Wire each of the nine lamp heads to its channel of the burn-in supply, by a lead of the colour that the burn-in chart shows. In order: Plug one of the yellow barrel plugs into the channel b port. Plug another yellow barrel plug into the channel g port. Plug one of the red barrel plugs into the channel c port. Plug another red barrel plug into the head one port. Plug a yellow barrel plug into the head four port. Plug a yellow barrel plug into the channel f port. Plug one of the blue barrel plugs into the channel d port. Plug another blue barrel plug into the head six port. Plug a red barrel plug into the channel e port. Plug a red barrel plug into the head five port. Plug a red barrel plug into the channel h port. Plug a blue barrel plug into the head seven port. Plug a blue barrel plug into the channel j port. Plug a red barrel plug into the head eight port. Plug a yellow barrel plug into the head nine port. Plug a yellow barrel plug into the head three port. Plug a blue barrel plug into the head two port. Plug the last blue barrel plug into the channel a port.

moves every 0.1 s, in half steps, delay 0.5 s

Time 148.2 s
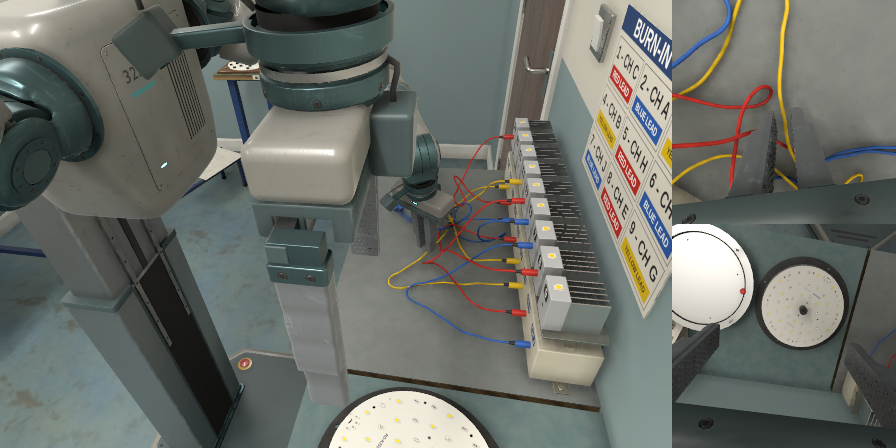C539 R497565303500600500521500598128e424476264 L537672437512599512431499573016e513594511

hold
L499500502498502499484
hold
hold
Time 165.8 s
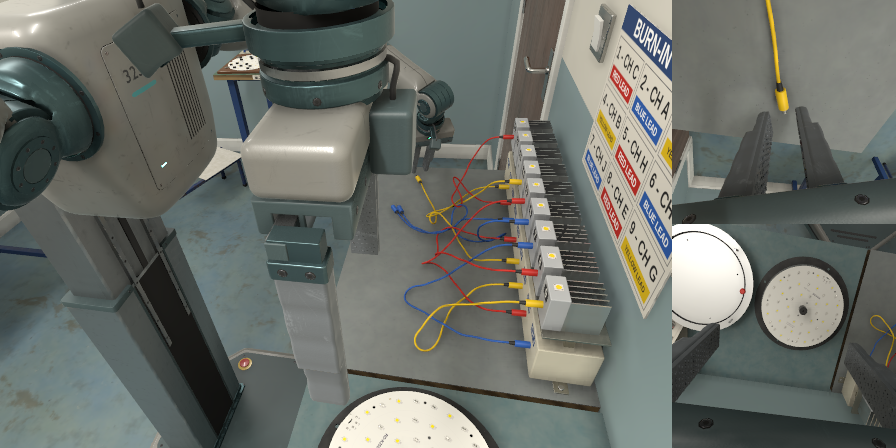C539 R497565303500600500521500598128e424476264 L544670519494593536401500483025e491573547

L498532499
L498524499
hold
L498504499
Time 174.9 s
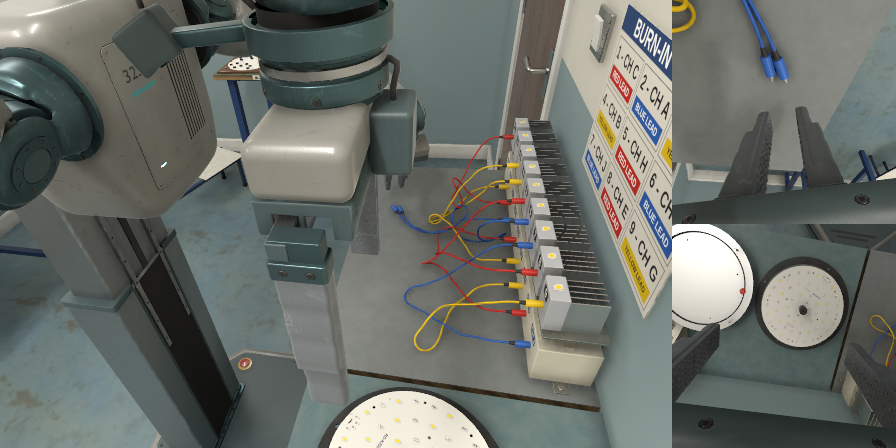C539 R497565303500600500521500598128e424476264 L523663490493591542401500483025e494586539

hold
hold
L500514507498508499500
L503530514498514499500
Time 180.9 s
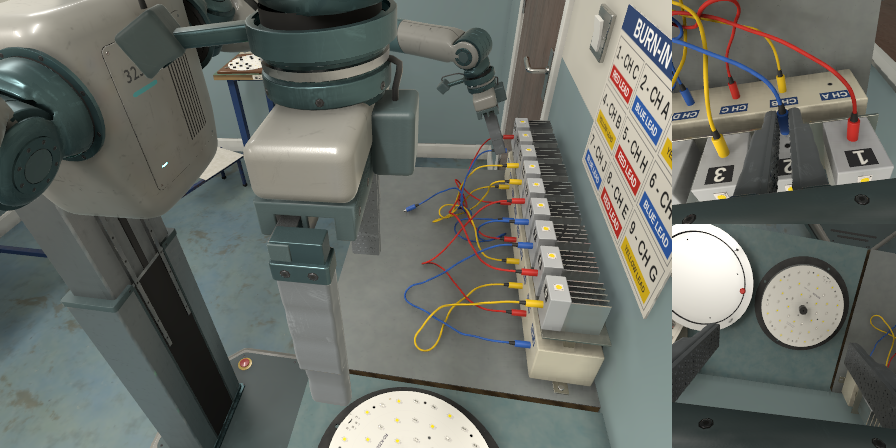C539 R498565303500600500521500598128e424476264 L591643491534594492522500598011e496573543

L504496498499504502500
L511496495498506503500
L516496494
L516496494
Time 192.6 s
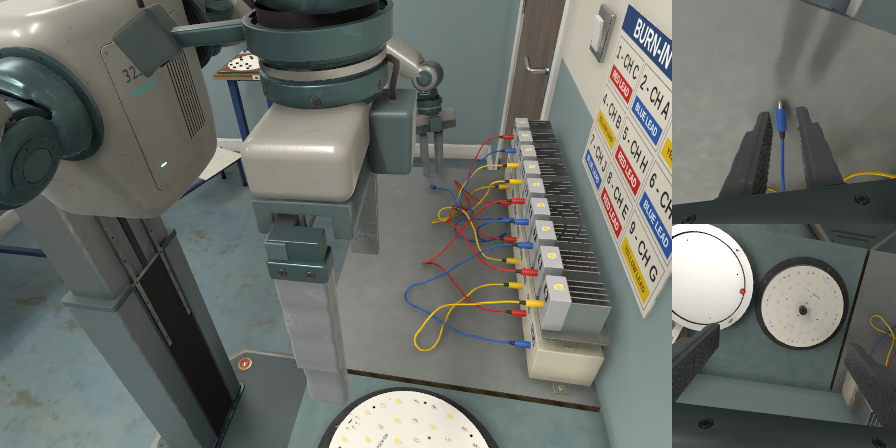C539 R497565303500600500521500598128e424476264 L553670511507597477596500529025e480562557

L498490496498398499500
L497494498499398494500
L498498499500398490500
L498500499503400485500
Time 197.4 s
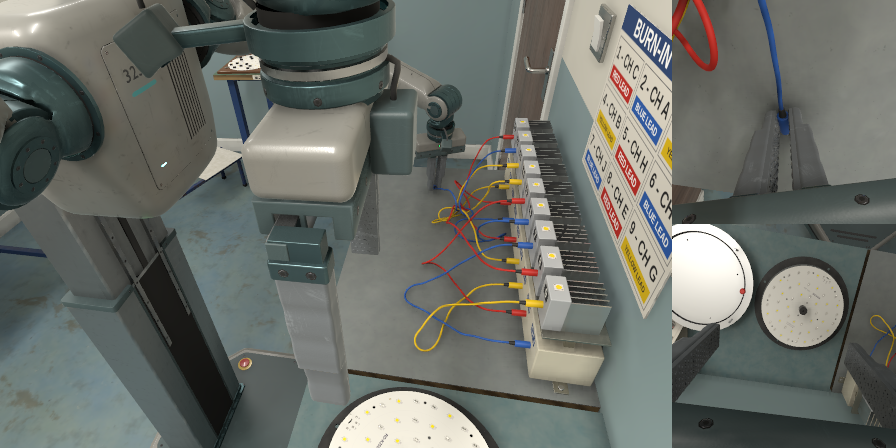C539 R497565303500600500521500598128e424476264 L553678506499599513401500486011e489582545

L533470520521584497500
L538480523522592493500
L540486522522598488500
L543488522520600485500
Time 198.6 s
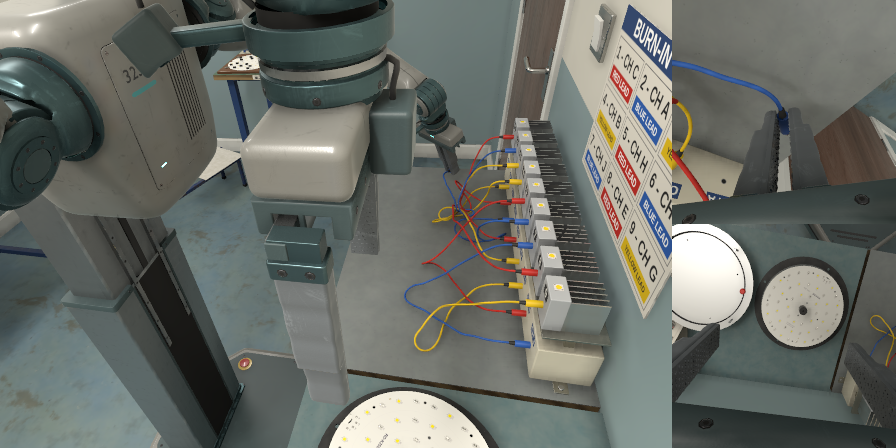C539 R497565303500600500521500598128e424476264 L569669513536591520451500587011e486574550

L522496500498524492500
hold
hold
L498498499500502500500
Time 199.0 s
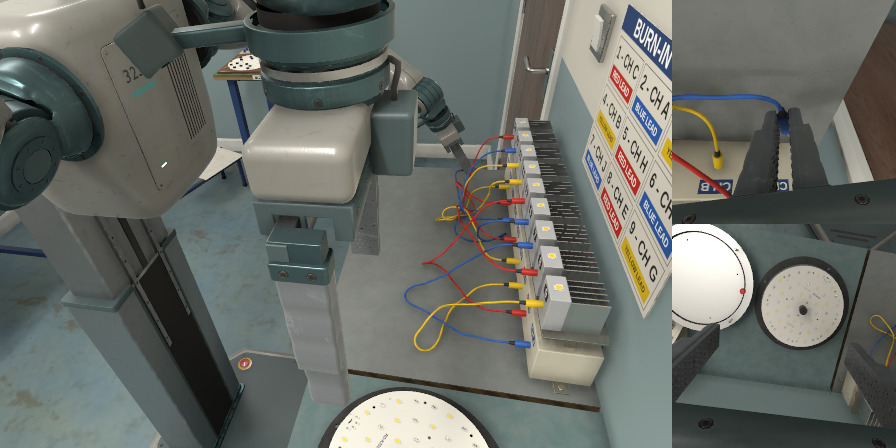C539 R497565303500600500521500598128e424476264 L580669512550586501498500600011e484571553

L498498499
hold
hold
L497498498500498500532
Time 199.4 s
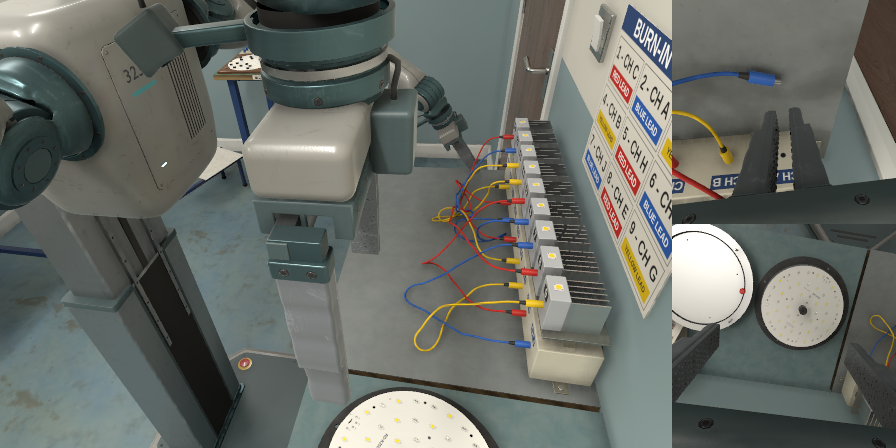C539 R497565303500600500521500598128e424476264 L584669512554584493513500599000e483570553

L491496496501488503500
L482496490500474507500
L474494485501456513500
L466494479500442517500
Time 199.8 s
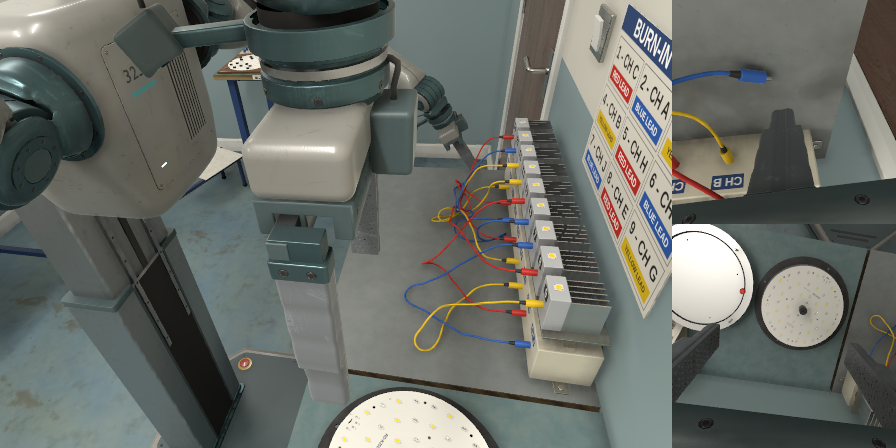C539 R497565303500600500521500598128e424476264 L584669512553584493514500599000e483570553

L464494478498436518500
L464494478496438517500
L471494483495452514500
L479496488498466511500
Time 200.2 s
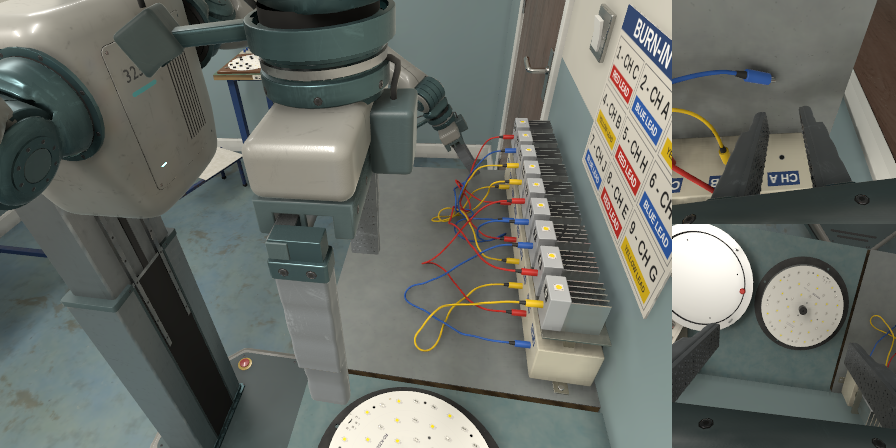C539 R497565303500600500521500598128e424476264 L582669511552586497505500600032e484570553

L487496494498480506500
L493498496
hold
hold
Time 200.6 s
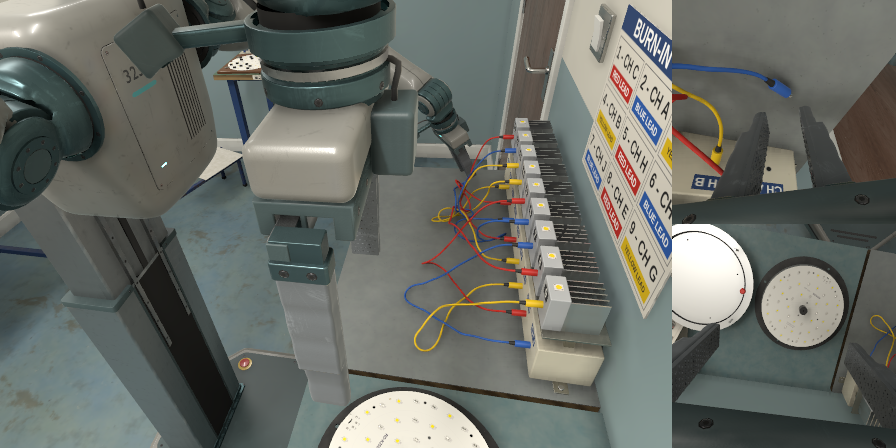C539 R497565303500600500521500598128e424476264 L576669508541590513469501595032e487574549

hold
L497514501
L497530501503500499500
L497542501
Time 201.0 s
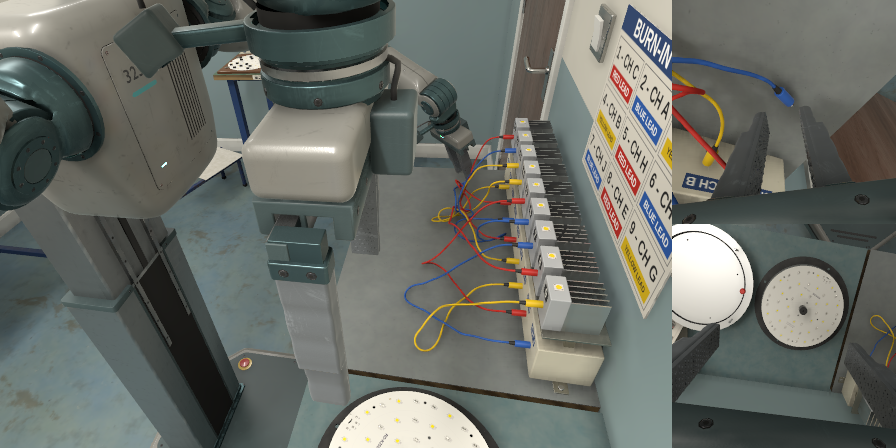C539 R497565303500600500521500598128e424476264 L575668507536592516458500591032e490576547

L497542501e510518485
L497534501501500498500
L497524501
L498514499
hold
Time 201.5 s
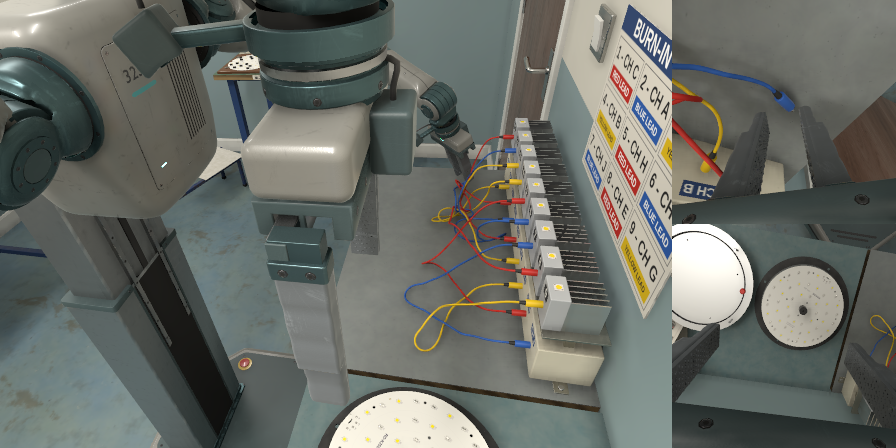C539 R497565303500600500521500598128e424476264 L575671507536592517458500591032e490577547

hold
hold
L498496499500500500468
hold
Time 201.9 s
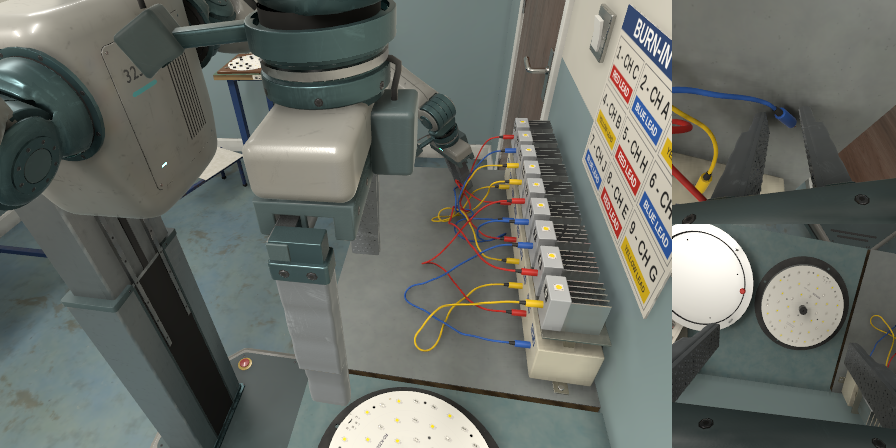C539 R497565303500600500521500598128e424476264 L574678507536592517458499591032e491579545

hold
hold
hold
hold
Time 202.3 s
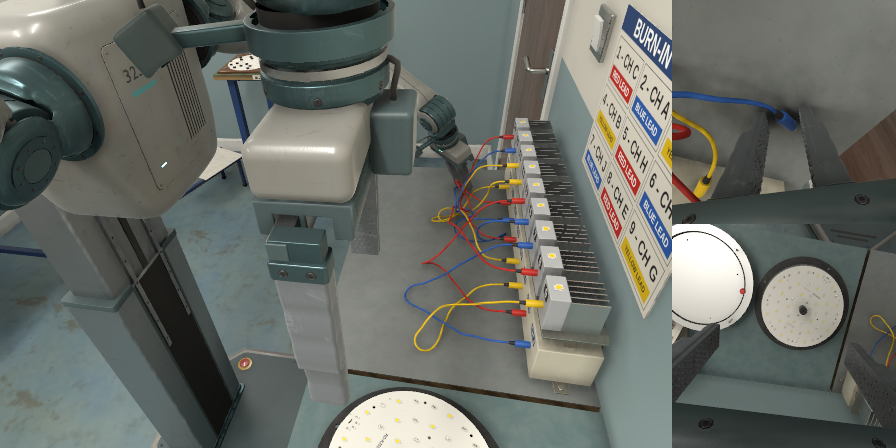C539 R497565303500600500521500598128e424476264 L575678507536592517458499591028e491580544

hold
L497498501
L496498502
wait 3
L502484501502512494500
L507472504503526488500
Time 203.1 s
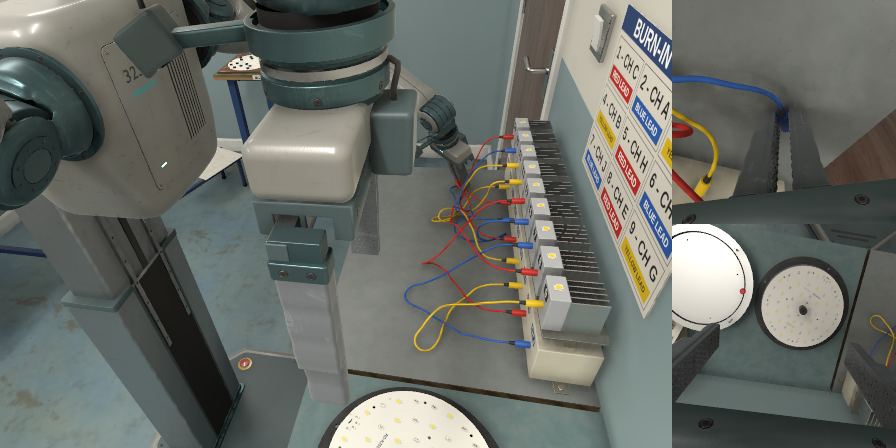C539 R497565303500600500521500598128e424476264 L575678507536592517458499591011e491580544

L516464508505544482500
L527464511505556479500
L537470510503562478500
L539478510502562479500
L532486510501550484500
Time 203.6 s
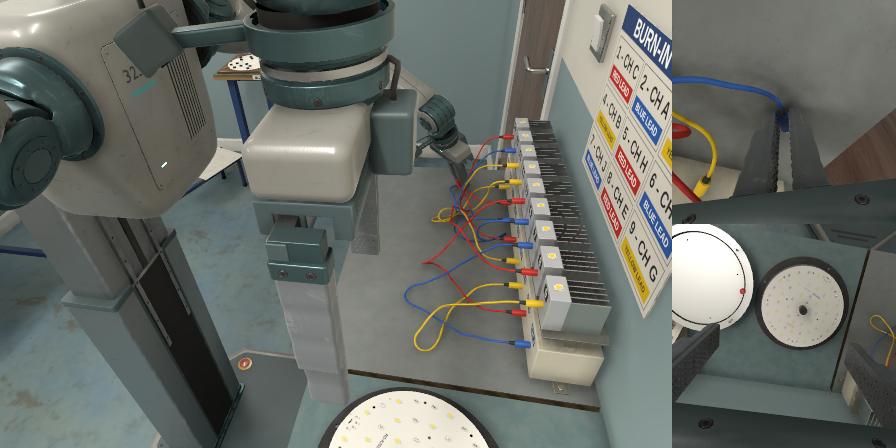C539 R497565303500600500521500598128e424476264 L575678507537591517459499591011e491580545

L523490508499536487500
L514494505500520493500
hold
hold
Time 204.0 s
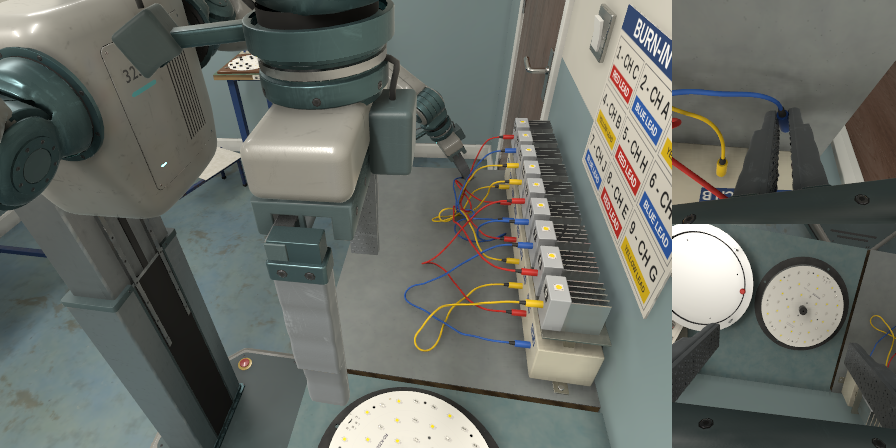C539 R497565303500600500521500598128e424476264 L579672508550586507487500599011e485575550

hold
hold
L500496500498502499500
L504498501498504499500
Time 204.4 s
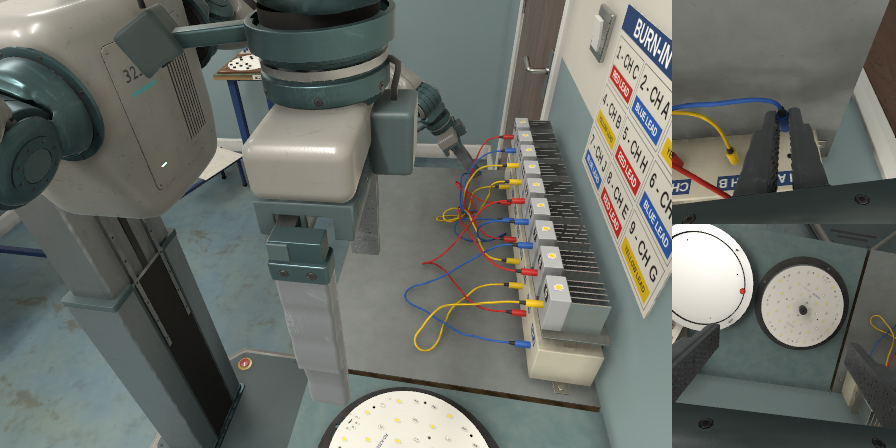C539 R497565303500600500521500598128e424476264 L584671510557582493511500599011e483572553

L509498501498506499500
L512498501501506498500
L513498499499506497500
L513498499499506497500
L513498499499506497500
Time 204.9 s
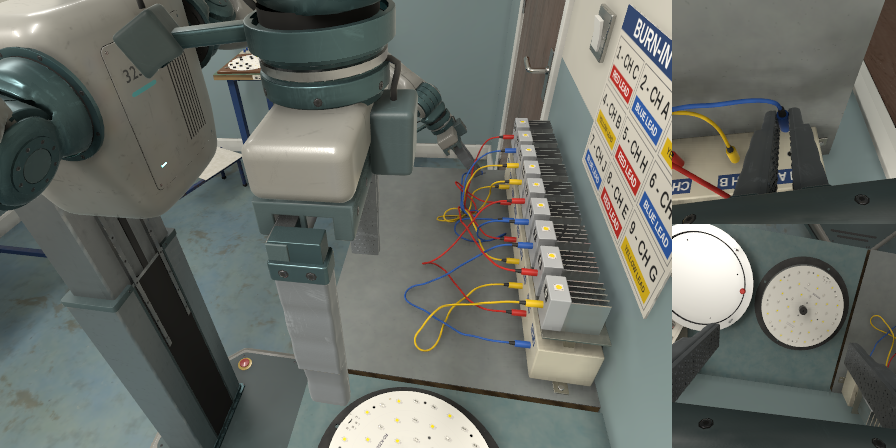C539 R497565303500600500521500598128e424476264 L584670510557582492513500599011e483572553

L513496499499506497500
L513496499501506498500
L513496499
L516496498501504498500
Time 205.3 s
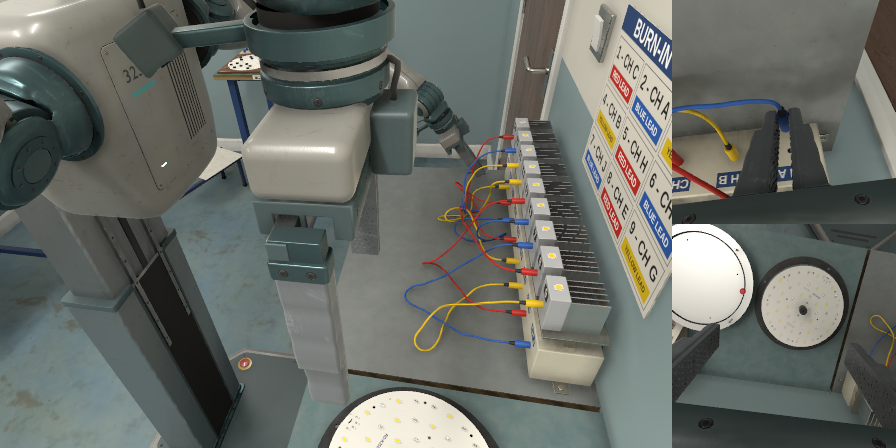C539 R497565303500600500521500598128e424476264 L586670510558581490516500599011e484572552

L514498497499504497500
L513498499499504497500
L512498501501504498500
L513498499
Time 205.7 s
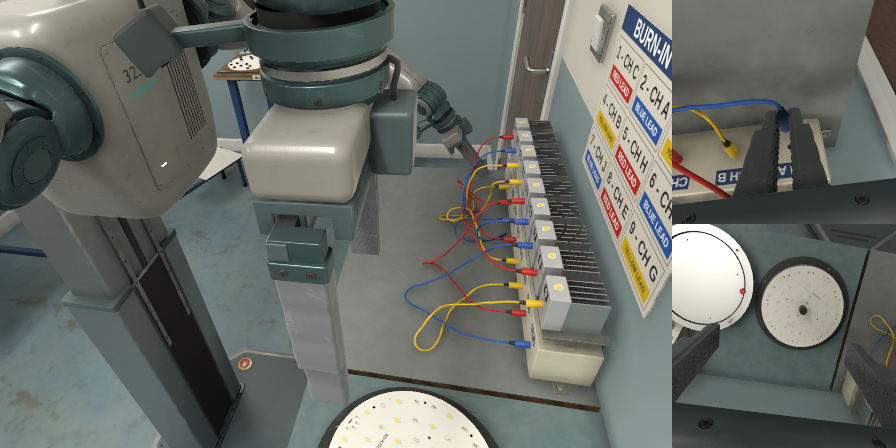C539 R497565303500600500521500598128e424476264 L589670509558580488520500598011e485572552

L514498497500502500500
L512498496
L514496497
L512496496
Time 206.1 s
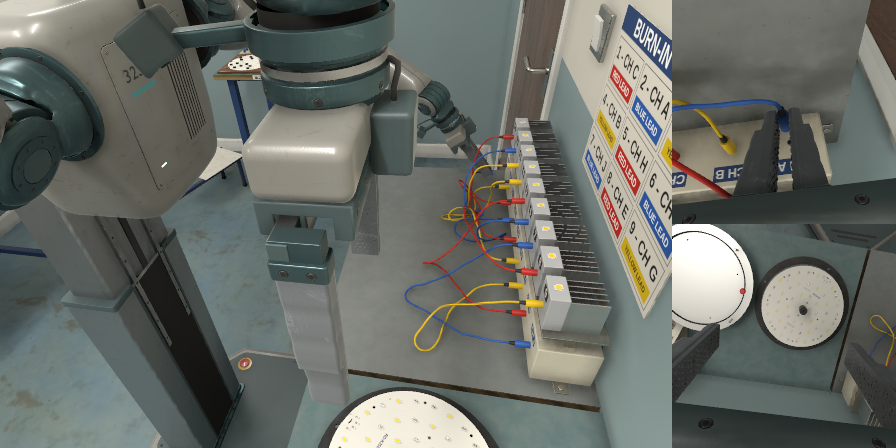C539 R497565303500600500521500598128e424476264 L592670509559580486522500598011e486572551

L510496500e513498492
L504498501e512496493
hold
hold
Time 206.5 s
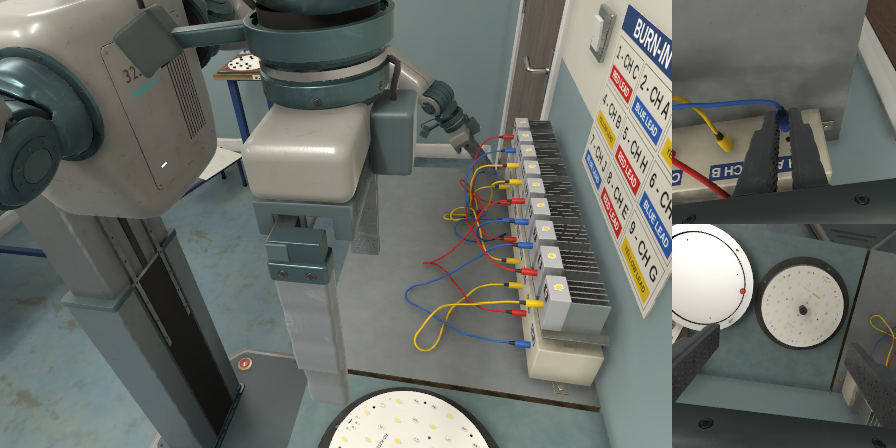C539 R497565303500600500521500598128e424476264 L594670509558580486523501597011e488573549

hold
L504498498503502499500
L511498498
L515498496
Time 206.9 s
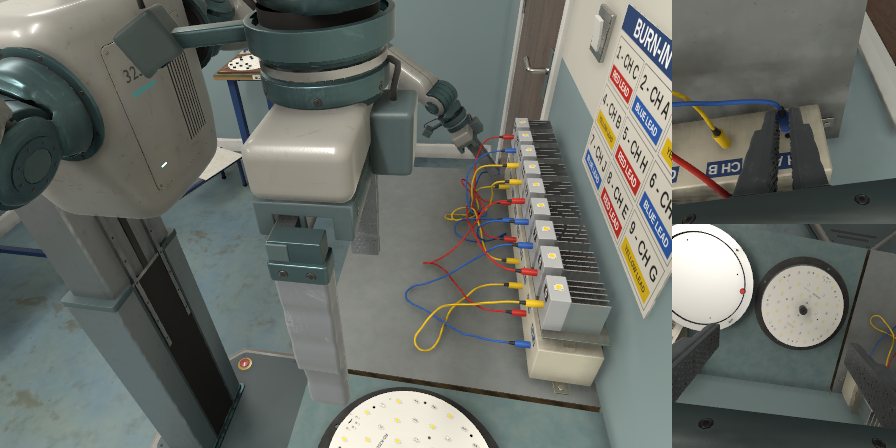C539 R497565303500600500521500598128e424476264 L596670508559580486523501597011e490573548

L515498496500502500500
L515498496
L514496497
L518496495
L521496495
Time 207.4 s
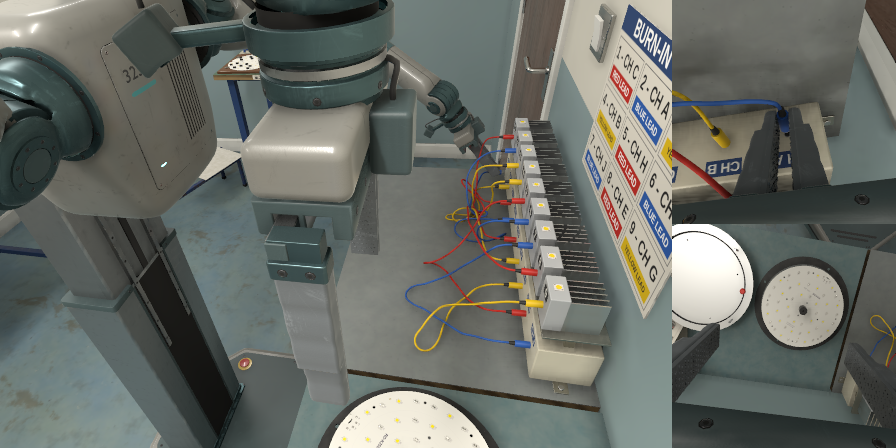C539 R497565303500600500521500598128e424476264 L597670508559580486524500597011e490572548

L522496496
L523496494
hold
hold
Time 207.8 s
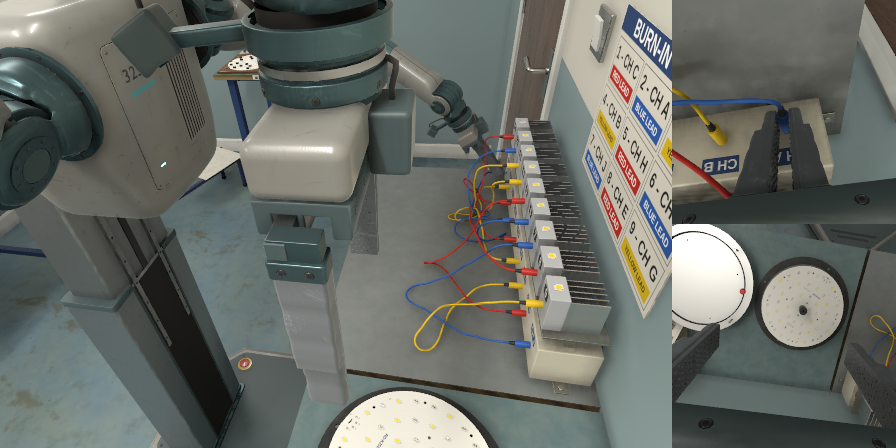C539 R497565303500600500521500598128e424476264 L599670508558580486524500597011e492573546

L504496498
L496498499
L494498501
hold
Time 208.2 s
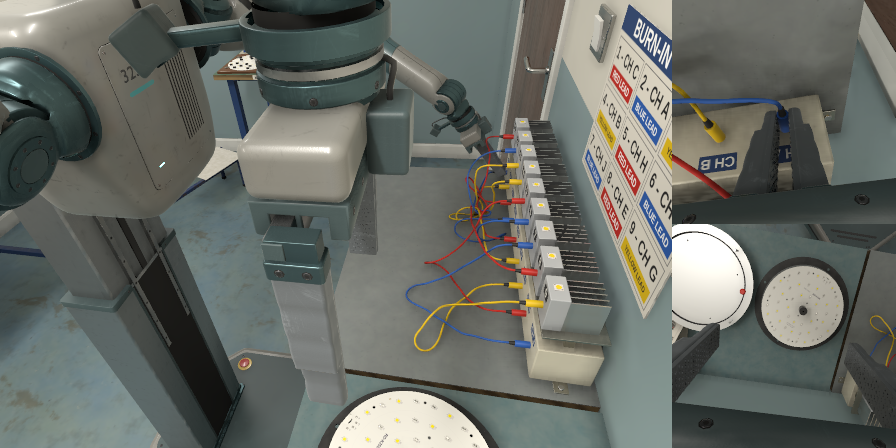C539 R497565303500600500521500598128e425476264 L601670507557581486524500597011e494573545

hold
L496498499500500500511
hold
hold
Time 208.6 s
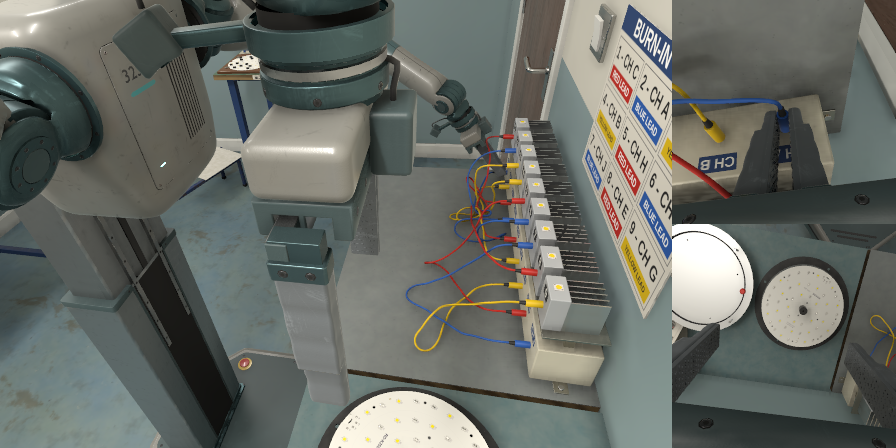C539 R497565303500600500521500598128e425476264 L600670507558580486524500597011e494573545

L497498498
L494494498
L483480500
L469464506
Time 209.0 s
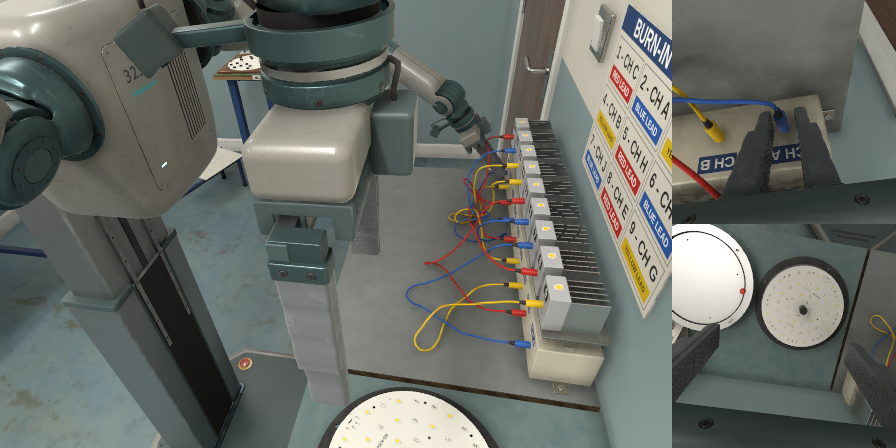C539 R497565303500600500521500598128e424476264 L600670508558580486524500597022e493573546

L454452510502500501500
L443446512502500504518
L428438514503500509500
L414430517503500514500
L399422521504500519500
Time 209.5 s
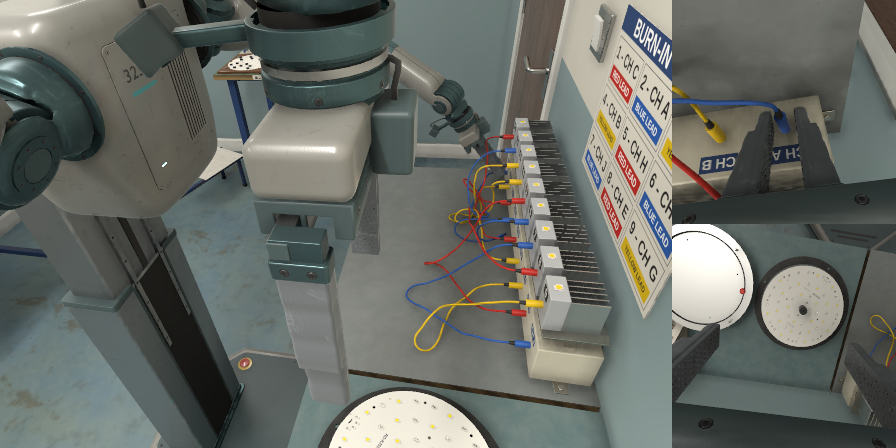C539 R498565303500600500521500598128e424476264 L599670508558580486524500597022e492573546

L388416523504502522500
L382412524504502522500
L379412525505502525500
L385414524504500522500
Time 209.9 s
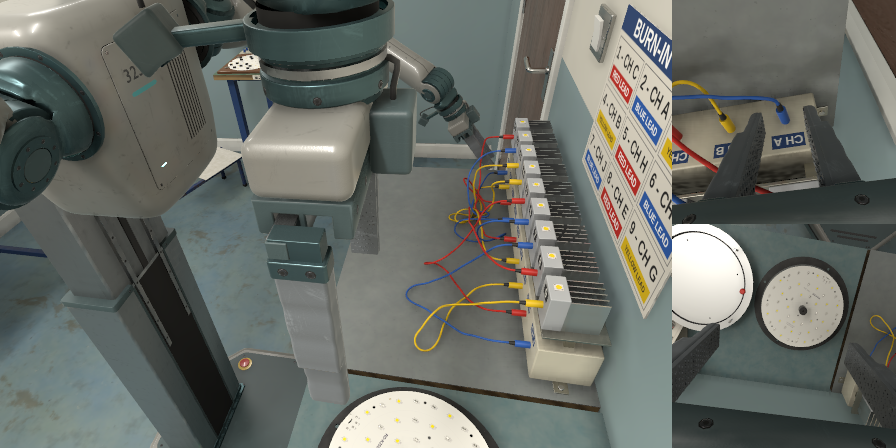C539 R497565303500600500521500598128e424476264 L591661510557581487524499597040e485566553

L394422520504500522500
L417438516503500517500
L440456510503502514500
L465476505
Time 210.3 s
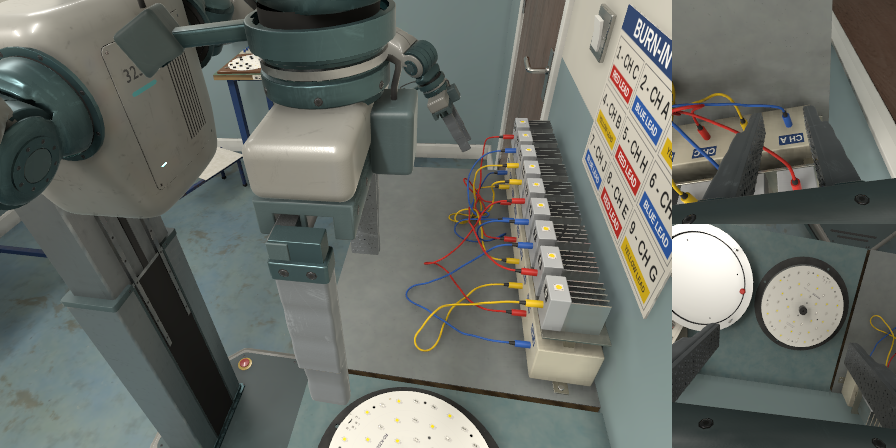C539 R497565303500600500521500598128e424476264 L573648514547587489524499597040e474555561

hold
L494494501499500502500
hold
hold
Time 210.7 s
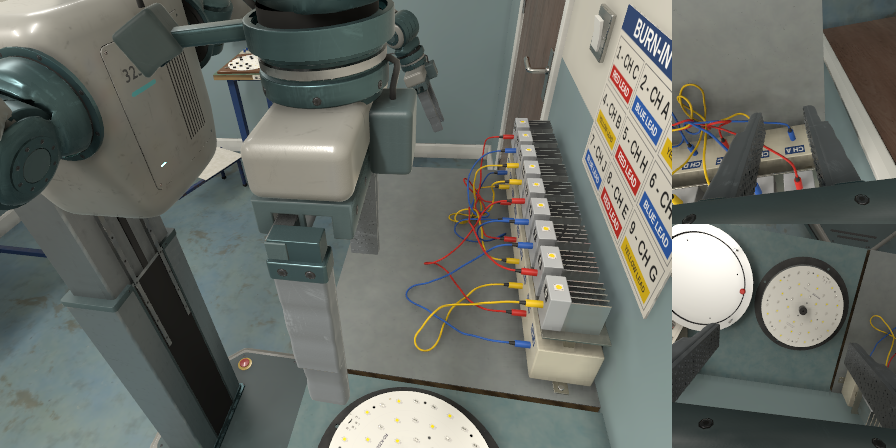C539 R497565303500600500521500598128e424476264 L555634518537593492524499597040e462546566

L497498498
hold
hold
hold
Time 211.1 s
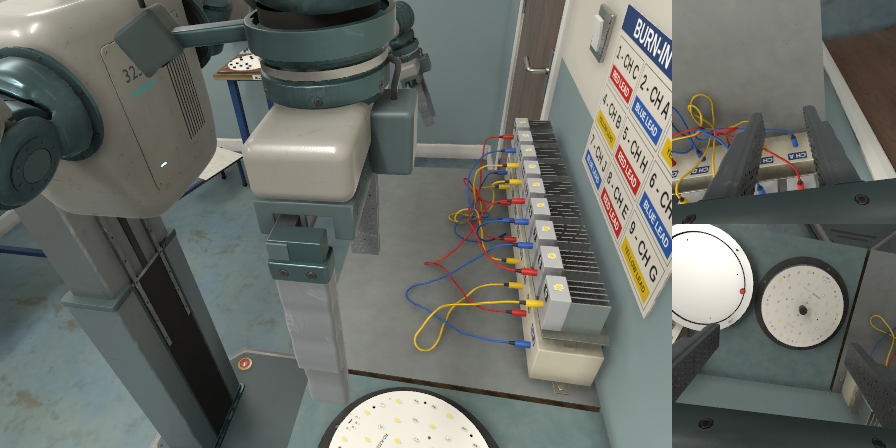C539 R497565303500600500521500598128e425476264 L551632518533594492525500597040e459544567

hold
hold
hold
hold
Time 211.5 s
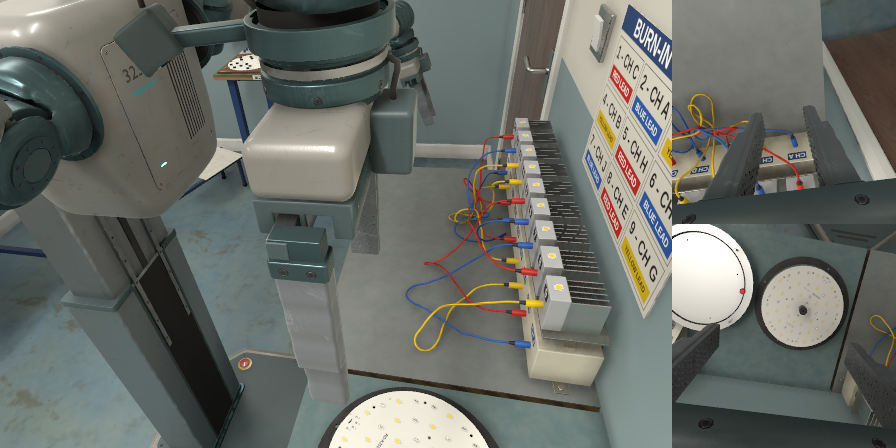C539 R497565303500600500521500598128e424476264 L551632519533594492524500597040e459544567

hold
hold
hold
hold
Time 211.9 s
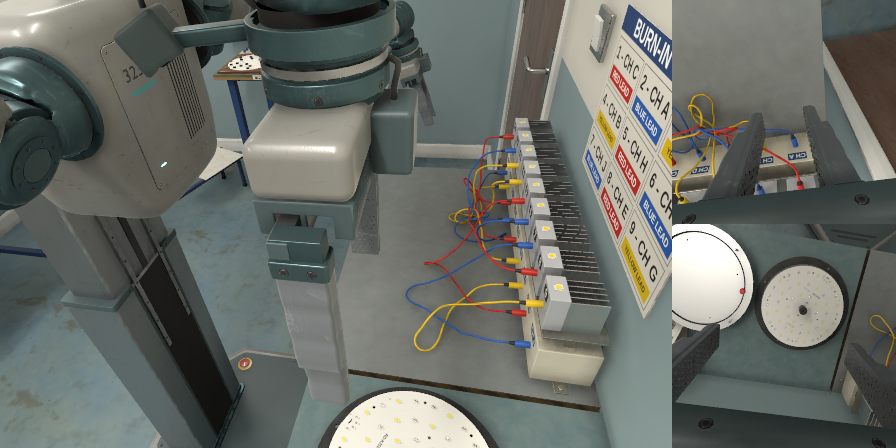C539 R497565303500600500521500598128e424476264 L551632519533594492525500597040e459544567

done
